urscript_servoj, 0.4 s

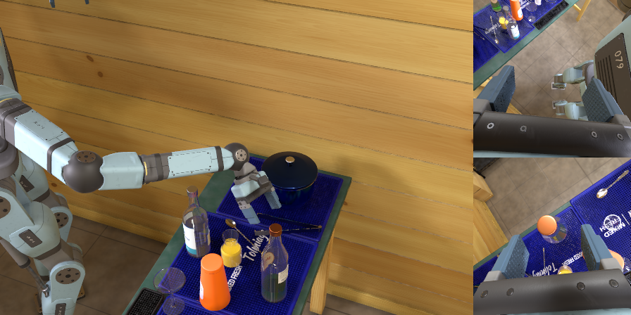R joints 71 62 -84 66 -135 69 86, 682 -747 355, 23 -60 -76, -94 -35 0, 73. L joints 150 34 -124 127 1 33 -61, 361 21 721, -14 -76 -63, -99 17 2, 94. Torso joints 532. Camera 226 -1727 1475, 28 71 -65, 92 -38 -3
servoj([1.2436, 1.0863, -1.4648, 1.1484, -2.3549, 1.2049, 1.4978]) # right
rq_move(56) # right
servoj([2.6221, 0.5880, -2.1707, 2.2102, 0.0123, 0.5766, -1.0716]) # left
rq_move(0) # left
set_torso([0.532])

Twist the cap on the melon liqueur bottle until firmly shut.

servoj([1.2202, 1.3060, -1.4512, 1.5552, -2.3644, 1.2262, 1.5052]) # right
rq_move(43) # right
servoj([2.6209, 0.5892, -2.1719, 2.2102, 0.0114, 0.5766, -1.0727]) # left
